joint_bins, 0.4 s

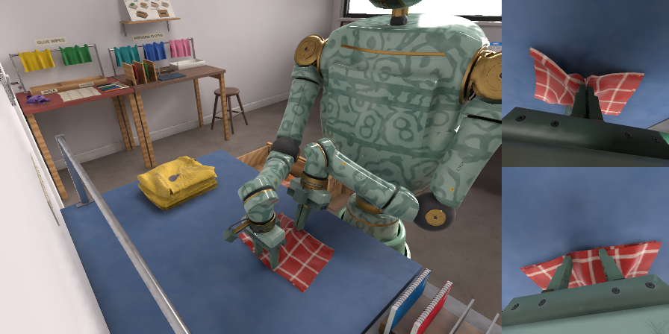R joints 39 -5 -30 72 143 137 -17, 478 -53 777, -10 0 -99, -4 -100 0, 49. L joints 29 0 -66 106 52 -134 115, 350 -51 811, 33 -3 -94, 3 100 -2, 2. Torso joints 323. Base. Camera 869 353 1376, -57 -66 -50, -74 67 -4

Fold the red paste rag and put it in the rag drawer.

128 128 128 128 128 128 128 120 128 128 128 128 128 128 128 0 128 128 128 128
